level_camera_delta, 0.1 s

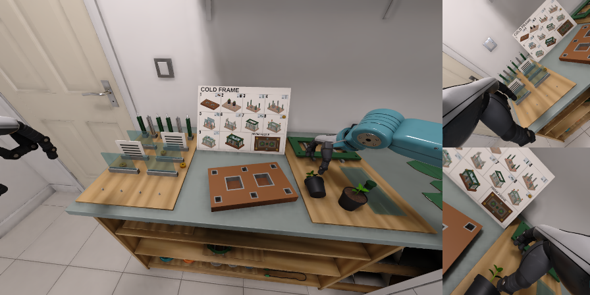R 337 360 390, 0 100 0, 8 0 100, 76, tips 15 1 124, 24 92 125, 6 92 125. L -366 200 198, 0 100 0, -10 0 -99, 49, tips 15 -3 125, 16 -90 125, 6 -44 75. Base. Head 6 37. Camera 1272, 0 61 80, 100 0 0

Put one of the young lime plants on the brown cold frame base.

R500497498499487502495t500502500i500499500m500499500 L500500500500500500501t500500500i500500500m500500500 B500500500 E501500
